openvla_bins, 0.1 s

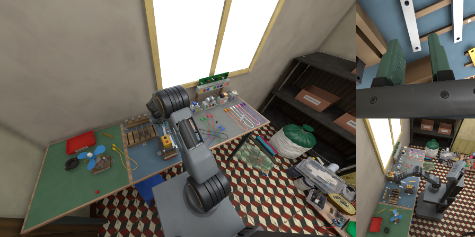R -115 39 866, 18 61 77, 95 -31 3, 32. Base. Camera 763, 0 -67 -75

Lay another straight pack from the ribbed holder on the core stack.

128 128 135 126 122 134 87 128 128 128
